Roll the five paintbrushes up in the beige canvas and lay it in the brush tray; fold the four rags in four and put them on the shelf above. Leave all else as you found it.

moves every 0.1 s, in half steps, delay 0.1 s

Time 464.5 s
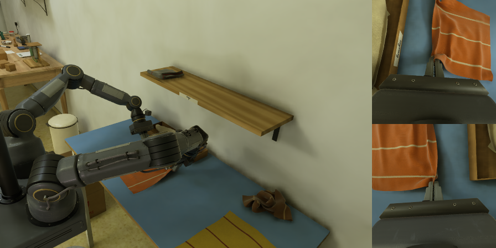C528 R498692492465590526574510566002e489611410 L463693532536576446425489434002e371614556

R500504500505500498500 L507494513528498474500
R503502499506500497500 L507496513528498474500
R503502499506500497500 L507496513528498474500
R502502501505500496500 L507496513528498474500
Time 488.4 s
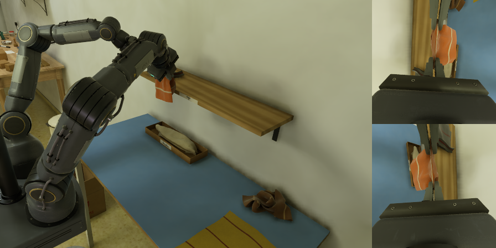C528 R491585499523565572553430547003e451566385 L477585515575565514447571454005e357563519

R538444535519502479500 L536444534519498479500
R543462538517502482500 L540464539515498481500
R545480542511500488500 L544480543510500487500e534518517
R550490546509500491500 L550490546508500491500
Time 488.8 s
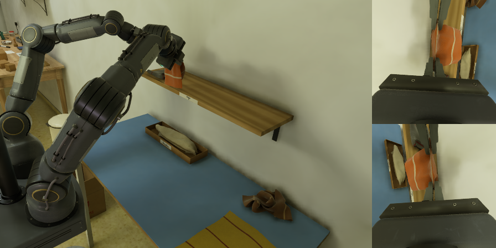C528 R499575507531552579543418538003e455568390 L485575523582553521457582463005e361564518

R553492548508500491500e547530547 L554492551508500491500
R555492549509500489500 L554492551509500489500
R553492548510500490500 L552492550509500489500
R548494545509502491500 L548494545509498489500
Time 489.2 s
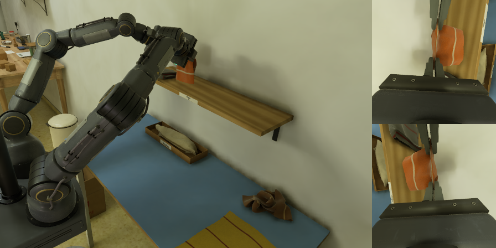C528 R511574518533546582537413533003e464574400 L498574533586546523462587467005e371569522

R545494542508502491500 L544496543508498491500
R541496537507500492500 L540498539506500494500
R537498532 L536498534
R534500529 L532500532502500497500
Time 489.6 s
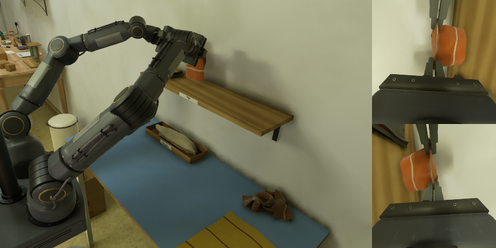C528 R521573527536540584533410529003e470579410 L508573542588541525467590471004e381575523

R530502528 L531502531
R530506528501502498500 L530504528
R529506526 L528506527
R526506524501500498500 L525508525
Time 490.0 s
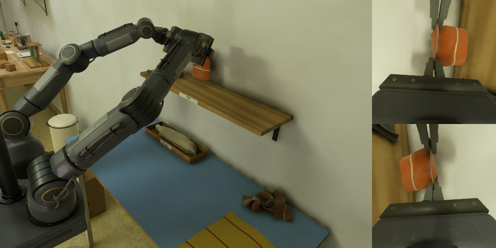C528 R529574533536540584533410529003e472584421 L515574549588540525467590471004e391582522

R521508519501500498500 L519508520501498498500
R510506510 L509504512
L501500503
R497496498 L496498500503500499500
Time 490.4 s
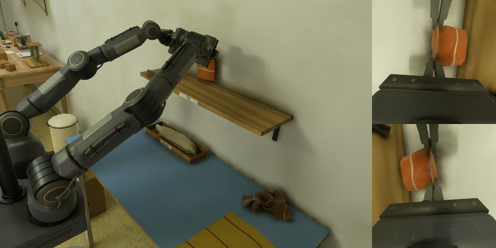C528 R533576537536539584532410528003e473587428 L519576552588539526468590471004e399588518

hold
hold
hold
hold
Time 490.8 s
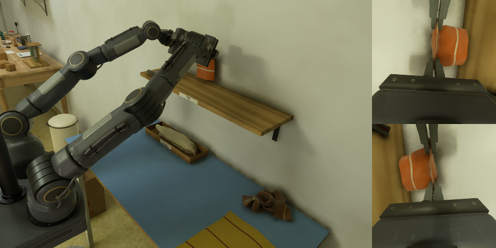C528 R533576537537539584532410528003e473587428 L519576552588539526468591472004e399588518

hold
hold
hold
hold
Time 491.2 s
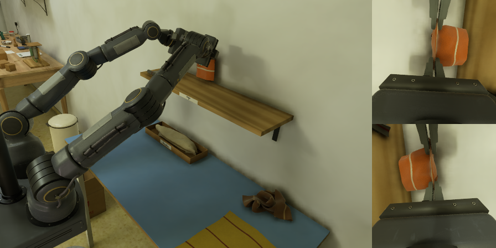C528 R533576537537539584532410528003e473587428 L519576552588539526468591472004e399588518

hold
hold
hold
hold
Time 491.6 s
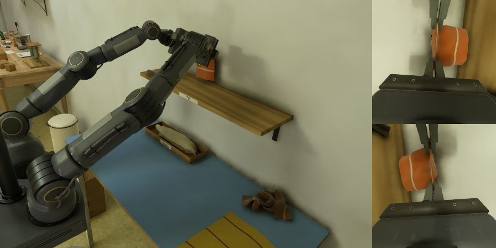C528 R533576537537539584532410528003e473587428 L519576552588539526468591472004e399588518

hold
hold
hold
hold
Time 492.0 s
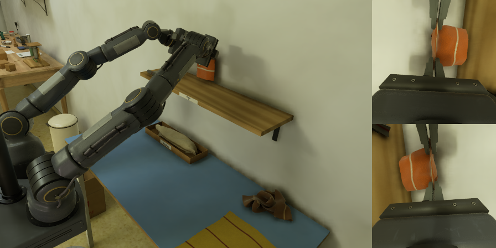C528 R533576537537539584532410528003e473587428 L519576552588539526468591472004e399588518

R493504496499500502500 L492504498497500501500
R491508492498500503500 L490510494496500503500
R488512489496500503500 L487514490495500504500
R486514488495500504500 L484516488497500505500
R483518486495500504500 L480518487497500505500
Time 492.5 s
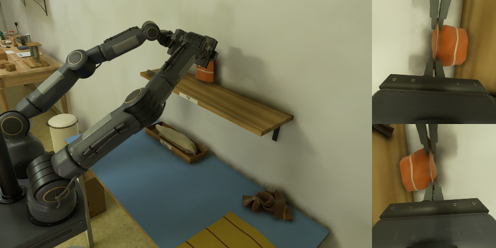C528 R532578536536541584534411530003e473587426 L518578551588541525466589470004e397587520

R479520484495500504500 L480520487495500504500
R479526481494500506500 L478524483495500504500
R475528479494500506500e508500470 L473530478494500506500
R470534476494500506500e506498464 L470532476493500508500e469488519
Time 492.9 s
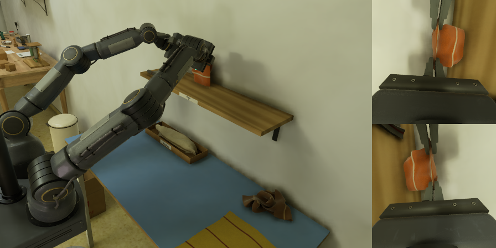C528 R529582533535545582537413532003e473585420 L515582549586545524464587468004e391583523

R467536472493500508500 L467538472493500508500
R467536472493500508500 L466536471493500508500
R467534472493498508500 L466534474493500508500
R471530474494498506500 L470530476494500506500
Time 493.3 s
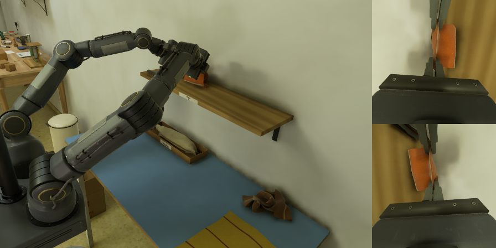C528 R522590528532551580542417536003e473583411 L508591543583551522459583463004e383579527

R474526476494500506500 L473526478494500506500
R473522478494500506500 L475524479495500509500
R475522479493500508500 L475522479495500509500
R477520480494500506500 L474522481494500506500
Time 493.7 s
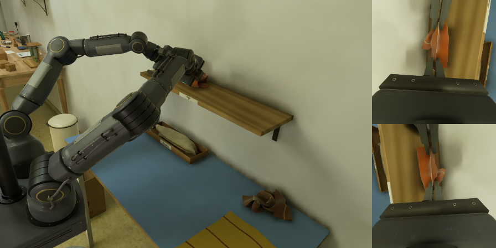C528 R517597523529555578545420540003e472581405 L503597538581556519455580460004e378576527

R477520480494500506500 L476518482494500506500
R476518482494500506500 L478516483494500506500
R479514484494500506500 L479514484494500506500
R485508489 L485508489
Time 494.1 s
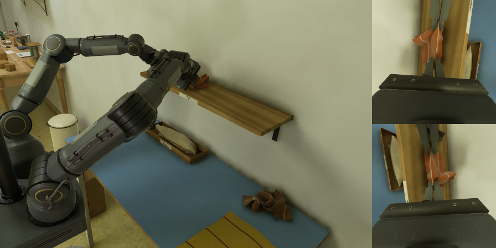C528 R513601519527559576549424542003e470579401 L499601535579559517452576457004e374575527

L493502496
hold
hold
R498496499500500500510 L497500498500500500510
R497496498500500500505 L497498498500500500504
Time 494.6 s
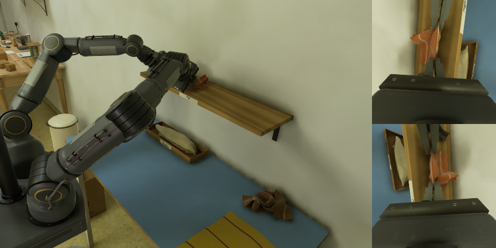C528 R511602517526561575550425544003e470579400 L497602533577561516450575456005e373574527

R497496496500500500510 L496496500500500500509
R497496496 L493496501
R497494494500500500514 L491494500500500500513
R495494493 L492494498
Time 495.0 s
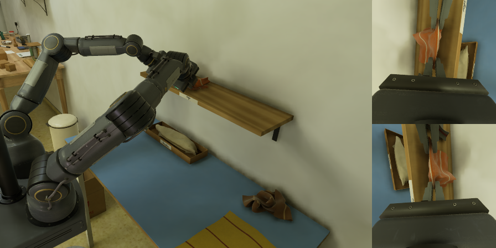C528 R511602517526561575550426544006e470579400 L497602533577561516450575456007e373574527

R494492490 L489490499
R493486487 L483486497
R491478479 L474478497
R489472471 L467472493
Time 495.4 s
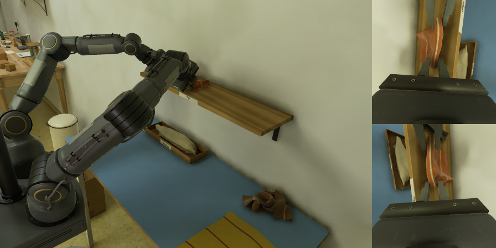C528 R510600515526561575550426544020e469578398 L495601533577561516450575456020e371573527

R488466461 L461464492
R485460457 L456460493500500500503
R489468466 L462468495
R494482483 L479482497
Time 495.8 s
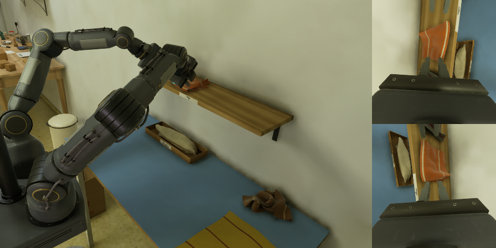C528 R508594508526561575550425544020e464574393 L487594532577561516450575456020e364569526

hold
L500500500499500502503
hold
hold
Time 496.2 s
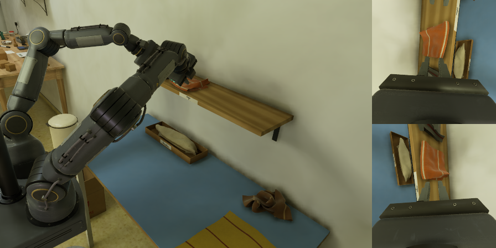C528 R508592506526561575550426544020e463574391 L485592532577562516450574456023e362568525

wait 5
L497498501
hold
hold
hold
B500497500
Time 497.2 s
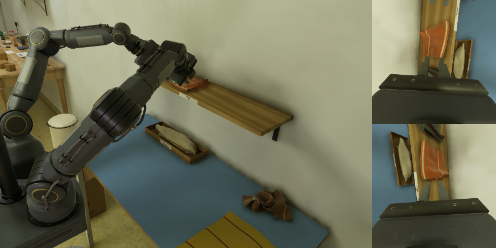C528 R508592506526561575550426544020e463574391 L485592532577562516450574456023e362568525

B500488500
B500475500
B500462500
B500451500
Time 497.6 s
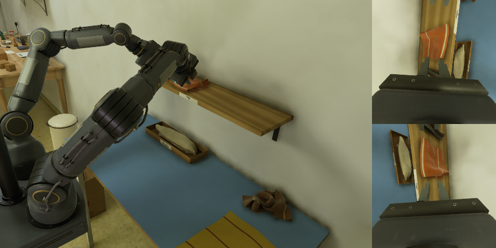C528 R509592504526561575550426544020e466574388 L486592530577562516450574455023e365568522

B500443500
B500437501
B500436501
B500436500
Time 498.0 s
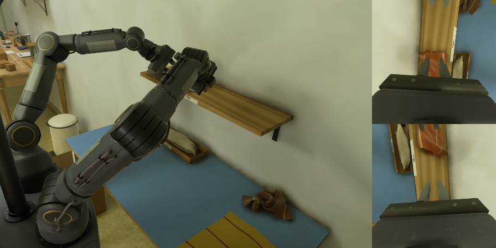C528 R524592487526561575550426544020e482574370 L501592513577562516450574455023e380568505

B500441500
B500449500
B500458500
B500469500
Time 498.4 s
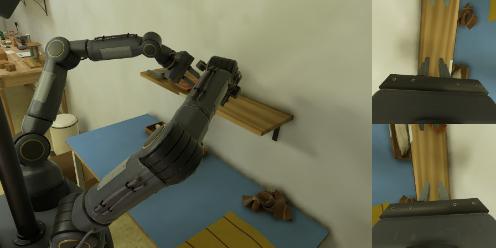C528 R541592467525561575550426544020e498574352 L518592493577562516450574456023e397568486

B500482500
hold
hold
hold
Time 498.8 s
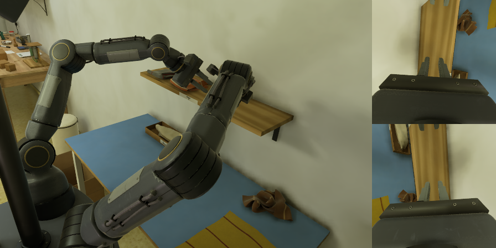C528 R549592459525561575550426544020e504574345 L526592485577562516450574455023e403568479

hold
hold
hold
hold
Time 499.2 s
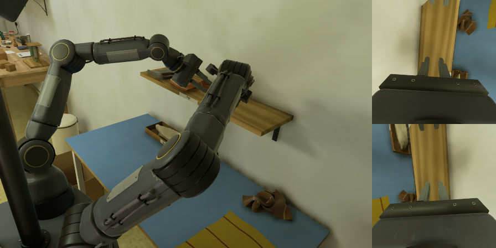C528 R548592459525561575550426544020e504574345 L526592485577562516450574455023e403568479

R488502468497512510505 L473506475491488504503
R478508437494524519508 L450516451479478509505
R473510421492530523500 L439520438475474511500
R479516426492530523511 L444526441475474511503
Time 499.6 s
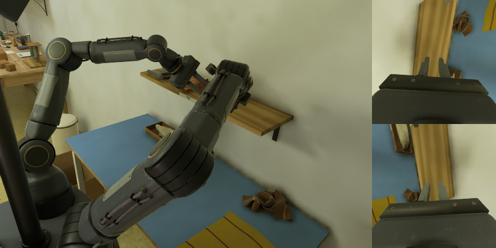C528 R547593453527565571559430541020e499570341 L521594481574565518452569446028e400566476

R489524434492530523500 L452532443475474511500
R493528439491528525503 L455536441474472510503
R501528445491528525500 L457536442475472511500
R510530453490528522500 L461538443475474511500
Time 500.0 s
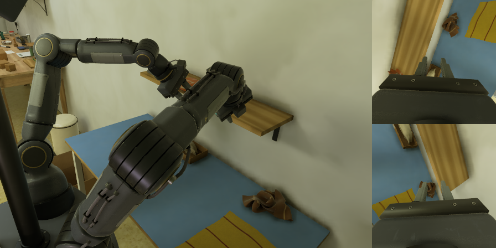C528 R544597439530574561578444529034e487564336 L510600468565574518460554426034e395562470

R520536461492528518500 L469542441478474511500
R525544464495528518504 L473552437481472513505
R530554462496528516500 L480558429483472514500
R534562460495528513503 L485562425483474514500
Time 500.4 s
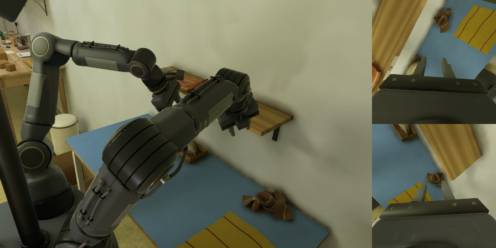C528 R548605430530581550590458514038e486564336 L503610456555582518473538412039e396560467

R533568461495528513500 L491568422483474514500
R532574463497528514500 L498572418482472511504e564512483
R530580462497526514500 L503576417482472511500
R529580464495526513504e535522499 L506578416481472513500
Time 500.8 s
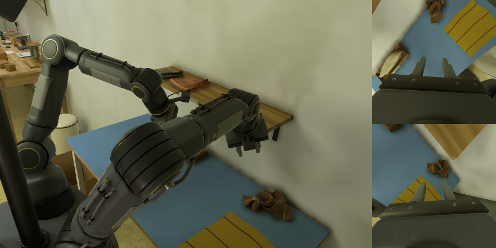C528 R556620422530586542595468496041e489566336 L502624439543588518489525404043e407561463

R527580469494528515500 L509578415483472514500
R524580474496528516503 L512574417484472512505
R521578480497528514500 L514572423482472511500
R516574484495528513500 L515570428482474511500
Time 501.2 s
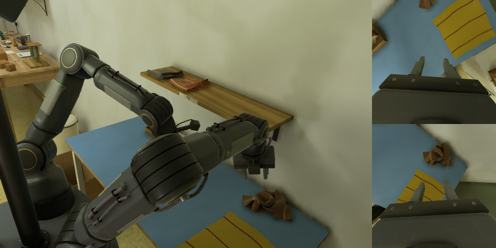C528 R562638415528590533595479478048e497570336 L504641421531594515508513401048e423566455

R510568490496526511500 L517566434485476510500
R508566493496526511500 L518564435491476509500
R509562496496524511500 L519560437493476508500
R510562499497524510503 L519560437493478508503
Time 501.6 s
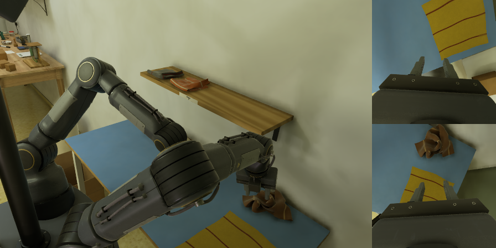C528 R565652413525593526591486462048e504575340 L508654408523597510524505403048e437573446

R512562502497524510500 L523560439493478508500
R511560504497524510504e540536523 L523558439492478507504
R511562504496524511500 L523558439492478507500
R514560503497524510500 L523558442493478508500
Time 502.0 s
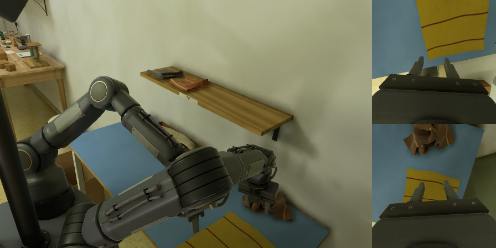C528 R568666413521596519584492447049e511581345 L513667395515598509540502408052e448584435

R514558508497524510500 L528556442493478508500
R513558510497524510500 L530554443492478507500
R513558510499524511500 L532552447492478507503
R510554510499522511500 L532550451493478508500
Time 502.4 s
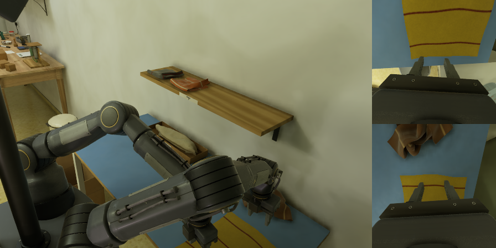C528 R572681414516598513572497431052e519589351 L520681381507600505556500417052e457598423

R505532507499514506500 L521532471495486504500
hold
R497496501
L496498500
